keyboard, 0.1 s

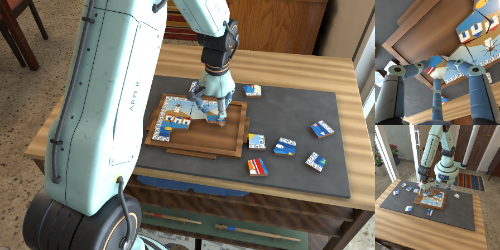R 50 643 623, 0 100 0, -22 0 98, 44, tips 0 -29 146, 26 15 146, -27 15 146. Base. Camera 718, -4 75 66, 100 5 0

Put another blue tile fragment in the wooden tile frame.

> a15 f1 s5 e7 x14
